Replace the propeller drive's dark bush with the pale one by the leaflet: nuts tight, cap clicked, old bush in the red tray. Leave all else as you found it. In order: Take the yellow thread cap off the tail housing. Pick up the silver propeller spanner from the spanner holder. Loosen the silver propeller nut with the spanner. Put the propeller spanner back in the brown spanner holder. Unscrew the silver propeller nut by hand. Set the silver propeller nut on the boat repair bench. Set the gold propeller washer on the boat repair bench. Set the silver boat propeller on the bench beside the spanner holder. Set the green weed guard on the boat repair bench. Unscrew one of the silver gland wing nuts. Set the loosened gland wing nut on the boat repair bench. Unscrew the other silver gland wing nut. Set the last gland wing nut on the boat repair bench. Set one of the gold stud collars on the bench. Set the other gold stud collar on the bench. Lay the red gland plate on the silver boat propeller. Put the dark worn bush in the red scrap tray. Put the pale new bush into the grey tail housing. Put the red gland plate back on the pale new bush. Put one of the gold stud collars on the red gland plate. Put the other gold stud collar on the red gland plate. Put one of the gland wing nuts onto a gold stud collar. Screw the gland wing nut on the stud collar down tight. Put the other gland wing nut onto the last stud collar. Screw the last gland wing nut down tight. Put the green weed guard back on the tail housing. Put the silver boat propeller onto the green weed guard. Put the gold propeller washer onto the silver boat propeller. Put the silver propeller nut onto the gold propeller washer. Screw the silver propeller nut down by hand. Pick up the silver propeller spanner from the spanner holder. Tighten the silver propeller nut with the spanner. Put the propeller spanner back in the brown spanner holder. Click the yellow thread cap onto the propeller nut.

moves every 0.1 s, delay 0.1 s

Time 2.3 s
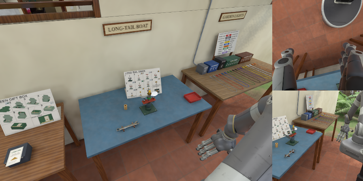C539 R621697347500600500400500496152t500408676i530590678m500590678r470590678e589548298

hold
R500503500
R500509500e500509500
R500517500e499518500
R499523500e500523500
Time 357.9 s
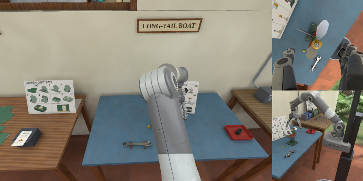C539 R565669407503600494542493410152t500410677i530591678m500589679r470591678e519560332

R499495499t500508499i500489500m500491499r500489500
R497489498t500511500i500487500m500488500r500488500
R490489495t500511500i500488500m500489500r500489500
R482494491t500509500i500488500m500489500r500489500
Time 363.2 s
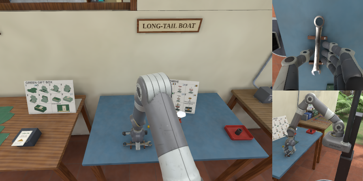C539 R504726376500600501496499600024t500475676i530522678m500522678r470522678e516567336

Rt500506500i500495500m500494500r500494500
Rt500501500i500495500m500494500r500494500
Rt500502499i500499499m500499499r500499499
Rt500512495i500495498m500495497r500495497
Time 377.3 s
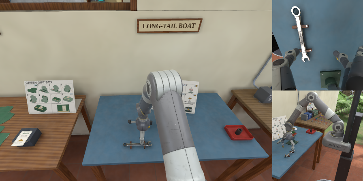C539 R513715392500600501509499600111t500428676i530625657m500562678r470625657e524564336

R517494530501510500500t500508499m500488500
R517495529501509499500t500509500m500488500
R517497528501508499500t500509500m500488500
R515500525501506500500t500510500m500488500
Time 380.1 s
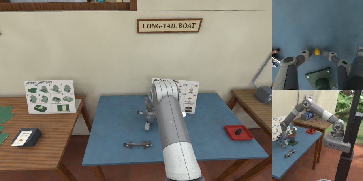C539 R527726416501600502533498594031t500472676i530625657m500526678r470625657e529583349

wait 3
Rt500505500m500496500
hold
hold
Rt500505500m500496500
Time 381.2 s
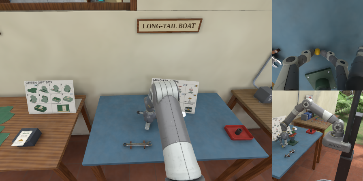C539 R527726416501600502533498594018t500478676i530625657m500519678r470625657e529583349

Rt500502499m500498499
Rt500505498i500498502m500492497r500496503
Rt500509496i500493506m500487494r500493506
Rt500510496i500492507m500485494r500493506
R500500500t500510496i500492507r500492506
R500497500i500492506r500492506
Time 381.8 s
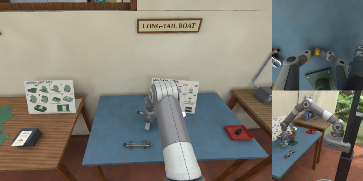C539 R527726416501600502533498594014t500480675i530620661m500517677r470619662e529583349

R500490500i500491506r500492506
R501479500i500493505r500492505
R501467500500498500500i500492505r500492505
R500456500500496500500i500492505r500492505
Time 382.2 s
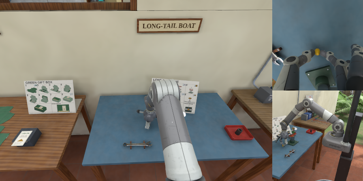C539 R527723416501600503533497594014t500480675i530611668m500517677r470611668e529580347

R500451500500495500500i500495503r500492505
R501450500500494500500i500496502r500493504
R505454499499494500500
R510458498499494500500i500497501
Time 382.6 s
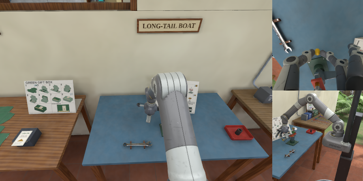C539 R527701416500600504525496597014t500480675i530603673m500517677r470601674e530566339

R518460498499493500500i500496502r500498500
R526460497499492500500
R532462495499492500500i500496502r500498501
R537464494499492500500r500497501
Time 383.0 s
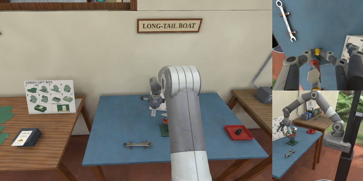C539 R535683415500600503515497599014t500480675i530599675m500517677r470597675e536557331

R541467494499492500500
R544468494499492500500
R543471493499493500500i500498500
R542475493499494499500
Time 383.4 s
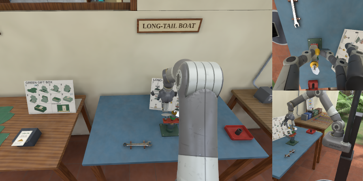C539 R550669412500600503504497600014t500480675i530597676m500517677r470594676e545550324

R535484495500496499500
R526496497500498500500
R516505498499498500500
R507510499
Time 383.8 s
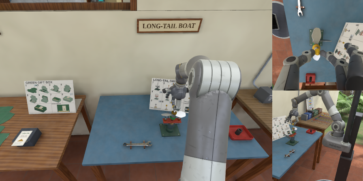C539 R567660410500600503496497600014t500480675i530595676m500517677r470594676e551548321

R501509500
R499505500
hold
hold
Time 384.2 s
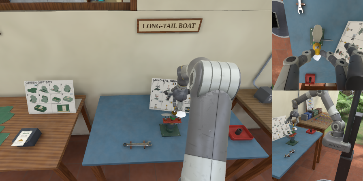C539 R569664410500600502494498600014t500480675i530595676m500517677r470594676e552549322

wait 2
R500501499501500499500t500515494i500502499m500477490r500503499
R499502499t500521491i500502500m500469485
R499503499500500499500i500501500m500469484r500501500
R500505499i500499501
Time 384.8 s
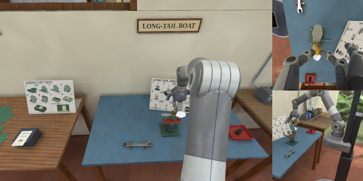C539 R569664409501600503494497600013t500480675i530596675m500516677r470596676e551549322

R500506499
R500505500
R500505500
R500504500
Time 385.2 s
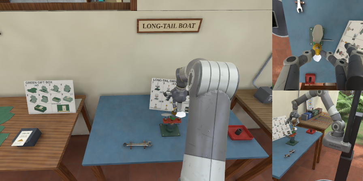C539 R569666409501600503494497600012t500481675i530595676m500516677r470595676e551549323

R500504499
R500504499
R500504500
R499505500
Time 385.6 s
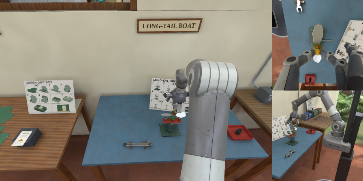C539 R569668409501600503494497600012t500481675i530595676m500516677r470595676e551550323

R499506500
R499507500
hold
hold
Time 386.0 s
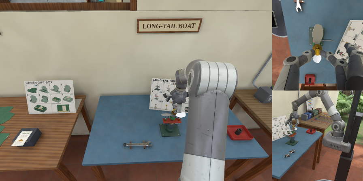C539 R569669410501600503494497600012t500481675i530595676m500516677r470595676e551550324

R499503500
R499500500
R499498500
R499497500
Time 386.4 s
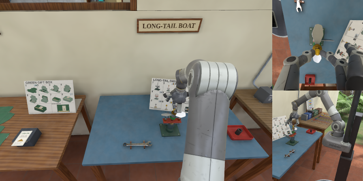C539 R569668409501600503494497600012t500481675i530595676m500516677r470595676e551550323

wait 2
R499497500t500511496m500484493
R499496500t500501500m500499500
Rt500499500m500501500
R499495500t500497500m500502500
R499491500t500497499m500503499
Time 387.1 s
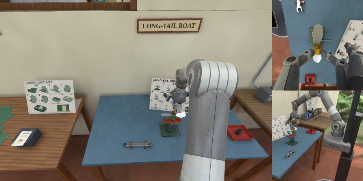C539 R569668409501600503494498600015t500480676i530595676m500518677r470595676e551550323

R500486499t500492500i500508496m500508500r500508496
R501480498t500483500i500517491m500517500r500517491
R503475495t500481501i500523486m500519501r500523486
R506471485i500516489r500516489
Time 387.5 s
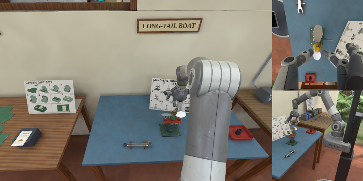C539 R569662409501600503494497600030t500472675i530602673m500526677r470602673e551548321

R509469474i500512491r500512491
R512469466t500496500i500508493r500508493
R514472462i500506495r500506495
R515475460i500503497m500501500
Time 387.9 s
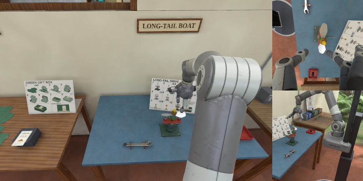C539 R573648399501600503494497600058t500458676i530622660m500539678r470622660e550539309

R514478460i500505496r500504496
R512486465
R510494472i500504497
R506502483i500501499r500505496
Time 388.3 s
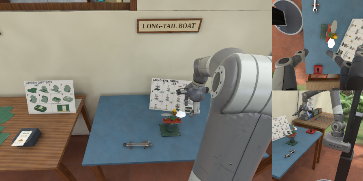C539 R579639382501600504494496600059t500458676i530624658m500540678r470622660e549532293

R503507492
R501506498r500503497
hold
R500500500i500502498
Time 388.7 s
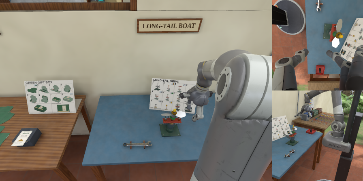C539 R581641377501600503494497600059t500457676i530623658m500540678r470625657e549531290

hold
hold
hold
hold
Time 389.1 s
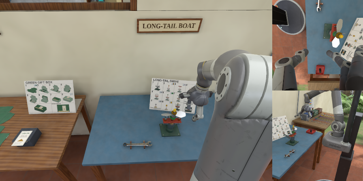C539 R581641377501600503494497600059t500457676i530623659m500540678r470625657e549531291

hold
hold
hold
hold
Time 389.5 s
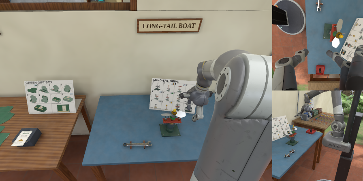C539 R581641377501600503494497600059t500457676i530623659m500540678r470625657e549531291

done
